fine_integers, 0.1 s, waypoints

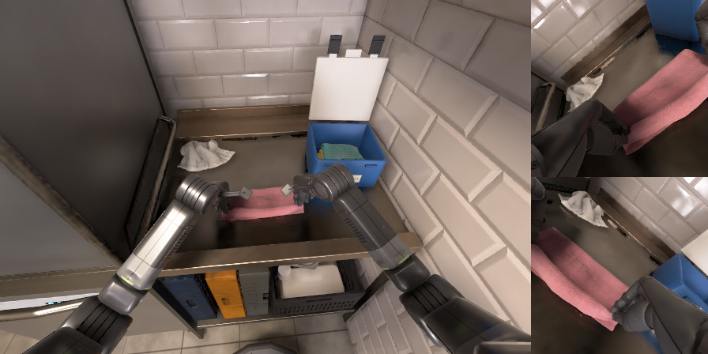R 514 -158 896, -1 5 -100, 99 13 0, 0, tips 14 42 125, 22 51 126, 2 50 125, -13 47 122, -27 49 110. L 511 73 894, -1 -5 -100, -100 9 0, 0, tips 16 -41 125, 23 -54 127, 8 -51 127, -12 -47 122, -28 -49 110. Base. Head -6 46. Camera 73 -9 1476, 69 -7 -72, -10 -100 0
51382,-15807,89553,-20459,-23310,-550,0,1386,4176,12468,2170,5065,12578,161,4956,12542,-1275,4718,12201,-2740,4893,10952,51113,7257,89436,20987,-22862,508,0,1622,-4055,12502,2293,-5353,12658,773,-5076,12695,-1247,-4657,12201,-2790,-4935,10961,0,0,0,-985,7984

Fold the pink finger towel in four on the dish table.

51528,-15855,88871,-20614,-23282,-638,0,1988,7810,10448,1859,2859,11506,458,3899,11958,-1274,4763,12200,-2744,4920,10949,51313,7323,88755,21068,-22939,705,0,1978,-7844,10444,1857,-2988,11514,476,-3740,11939,-1246,-4745,12199,-2784,-4967,10958,12,39,5,-827,7996
